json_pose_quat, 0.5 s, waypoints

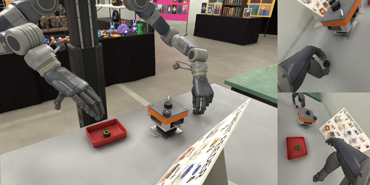R 439 -219 168, 0 0 -100, 73 68 0, 96, tips 16 -24 117, 21 117 118, 4 118 119, -12 118 115, -28 115 95. L 463 281 27, 0 0 -100, -87 50 0, 36, tips 15 -21 124, 23 -72 125, 6 -72 125, -10 -40 66, -21 -39 59. Base. Camera 955 -346 472, -75 49 -44, 55 84 0
{"right": {"position": [0.439, -0.219, 0.168], "rotation": [0.000, -0.398, -0.917, 0.002], "gripper": 0.096, "thumb": [0.016, -0.024, 0.117], "index": [0.021, 0.117, 0.118], "middle": [0.004, 0.118, 0.119], "ring": [-0.012, 0.118, 0.115], "little": [-0.028, 0.115, 0.095]}, "left": {"position": [0.463, 0.281, 0.027], "rotation": [0.001, 0.502, -0.865, 0.000], "gripper": 0.036, "thumb": [0.015, -0.021, 0.124], "index": [0.023, -0.072, 0.125], "middle": [0.006, -0.072, 0.125], "ring": [-0.010, -0.040, 0.066], "little": [-0.021, -0.039, 0.059]}, "base": [0.000, 0.000, 0.000]}

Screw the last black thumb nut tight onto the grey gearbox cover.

{"right": {"thumb": [0.016, -0.024, 0.116], "index": [0.021, 0.117, 0.117], "middle": [0.004, 0.117, 0.119]}, "left": {"position": [0.463, 0.281, 0.017], "rotation": [0.000, 0.501, -0.865, 0.000], "gripper": 0.024, "thumb": [0.015, -0.027, 0.124], "index": [0.023, -0.065, 0.125], "middle": [0.006, -0.065, 0.125]}}
